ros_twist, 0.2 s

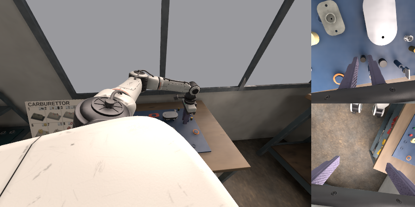R 441 4 423, 0 0 -100, 0 100 0, 128. L 465 486 41, 0 0 -100, 30 95 0, 26. Base. Head 70 38. Camera 100 81 588, 27 74 -61, 94 -34 0

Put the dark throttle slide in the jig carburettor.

right_twist: {linear: {x: 0.000, y: 0.000, z: 0.000}, angular: {x: 0.00, y: 0.00, z: 0.00}}
right_gripper: {position: 0.128}
left_twist: {linear: {x: 0.002, y: 0.004, z: -0.015}, angular: {x: 0.00, y: 0.00, z: 0.00}}
left_gripper: {position: 0.026}
cmd_vel: {linear: {x: 0.000, y: 0.000}, angular: {z: 0.00}}
head: {pan: 0.00, tilt: 0.00}
